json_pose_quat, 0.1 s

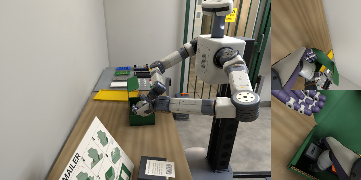R 534 108 867, 2 5 -100, 100 -3 2, 70, tips 15 4 124, 21 89 125, 4 89 125, -13 89 122, -27 91 108. L 569 197 1035, 18 -98 4, -56 -7 83, 53, tips 15 -13 125, 21 -81 126, 4 -81 126, -13 -81 121, -27 -83 109. Base. Camera 660 1113 1528, -8 -91 -42, -99 10 -3
{"right": {"position": [0.534, 0.108, 0.867], "rotation": [0.012, -0.716, -0.698, -0.025], "gripper": 0.070, "thumb": [0.015, 0.004, 0.124], "index": [0.021, 0.089, 0.125], "middle": [0.004, 0.089, 0.125], "ring": [-0.013, 0.089, 0.122], "little": [-0.027, 0.091, 0.108]}, "left": {"position": [0.569, 0.197, 1.035], "rotation": [0.667, 0.678, -0.140, 0.274], "gripper": 0.053, "thumb": [0.015, -0.013, 0.125], "index": [0.021, -0.081, 0.126], "middle": [0.004, -0.081, 0.126], "ring": [-0.013, -0.081, 0.121], "little": [-0.027, -0.083, 0.109]}, "base": [0.000, 0.000, 0.000]}

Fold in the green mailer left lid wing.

{"right": {"position": [0.534, 0.107, 0.860], "rotation": [0.012, -0.717, -0.696, -0.024], "gripper": 0.056, "thumb": [0.017, 0.007, 0.125], "index": [0.021, 0.090, 0.125], "middle": [0.004, 0.087, 0.125], "little": [-0.027, 0.092, 0.109]}, "left": {"position": [0.573, 0.246, 1.030], "rotation": [0.643, 0.688, -0.202, 0.272], "thumb": [0.015, -0.013, 0.124], "ring": [-0.013, -0.082, 0.121], "little": [-0.028, -0.083, 0.109]}}
